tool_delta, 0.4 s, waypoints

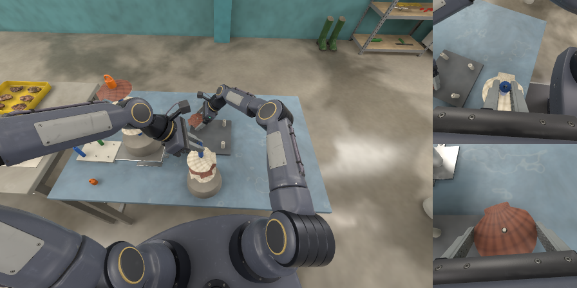R -96 726 640, -62 78 -1, -2 0 100, 102. L -54 479 317, 60 79 14, 23 0 -97, 17. Base. Camera 770, 0 83 56, 100 0 0

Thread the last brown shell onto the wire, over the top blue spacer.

R501500499500500500492 L493500508500500500523 B500500500
